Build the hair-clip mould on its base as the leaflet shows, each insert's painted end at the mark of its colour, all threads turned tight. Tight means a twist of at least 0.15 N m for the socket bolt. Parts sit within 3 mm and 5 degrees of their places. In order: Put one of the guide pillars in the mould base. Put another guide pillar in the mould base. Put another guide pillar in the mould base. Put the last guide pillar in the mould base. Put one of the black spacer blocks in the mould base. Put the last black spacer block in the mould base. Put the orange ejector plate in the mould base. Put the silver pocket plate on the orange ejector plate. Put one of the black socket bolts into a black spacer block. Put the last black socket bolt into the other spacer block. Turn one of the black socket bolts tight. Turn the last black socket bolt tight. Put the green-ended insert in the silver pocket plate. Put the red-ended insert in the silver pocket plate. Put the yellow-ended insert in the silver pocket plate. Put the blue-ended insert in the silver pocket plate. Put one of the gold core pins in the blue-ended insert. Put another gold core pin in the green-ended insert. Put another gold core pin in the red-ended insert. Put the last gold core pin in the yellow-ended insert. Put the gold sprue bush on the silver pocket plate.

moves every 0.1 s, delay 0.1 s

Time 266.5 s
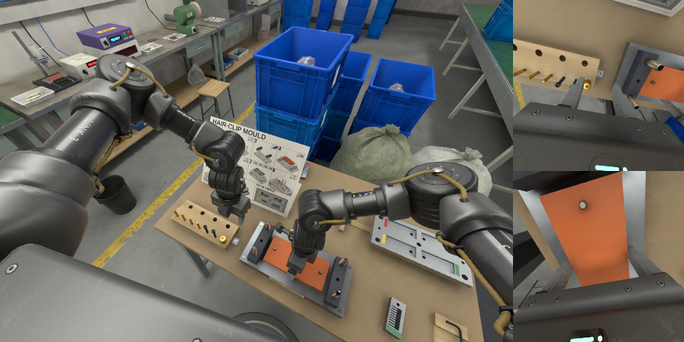C549 R533681307500600500546500589096e586580307 L481657334500600500589500454050e434552350

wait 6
R500500499500500500514
hold
hold
R500500500
R500499500
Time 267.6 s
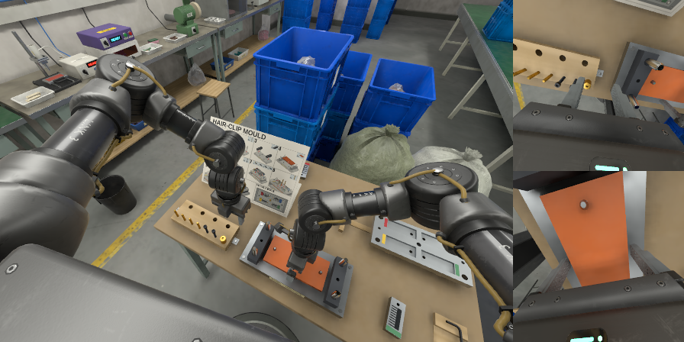C549 R533681307500600500546500589110e586581307 L481657334500600500589500454050e434552350

R500486500
R501470500
R511459502500498500500
R524458503500496500500
R539466505500494500500
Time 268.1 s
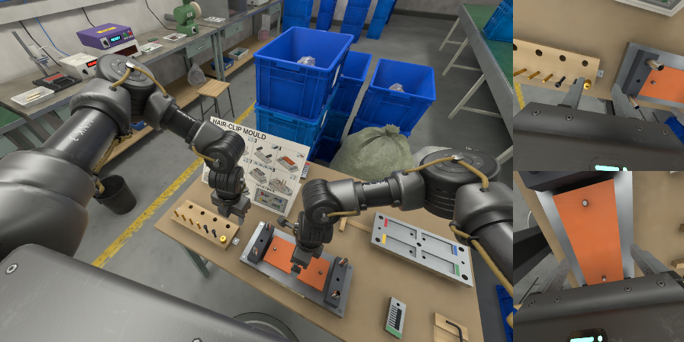C549 R538666308500600500544500590110e592570308 L481657334500600500589500454050e434552350

R549478506499492500500e546473487
R555487507499491500500e547478482
R556491508500491500500e547482478
R556494508500491500500
R556498507500491500500
